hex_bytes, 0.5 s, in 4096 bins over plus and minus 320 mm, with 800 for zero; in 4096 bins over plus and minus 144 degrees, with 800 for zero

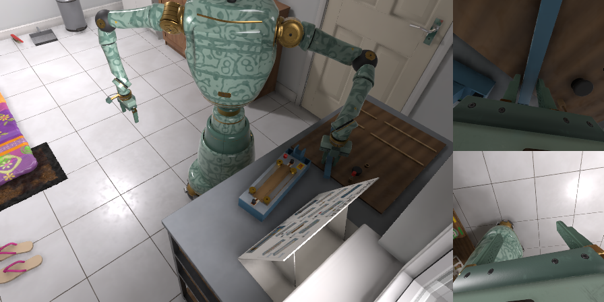R -486 1116 1281, 0 100 0, -71 0 70, 110. L 457 960 839, 0 100 0, 95 0 -32, 34. Base. Camera 1798, 2 73 68, 100 -3 0

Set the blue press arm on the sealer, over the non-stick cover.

8008008008008008000007FE80080A800800800FFF800800800
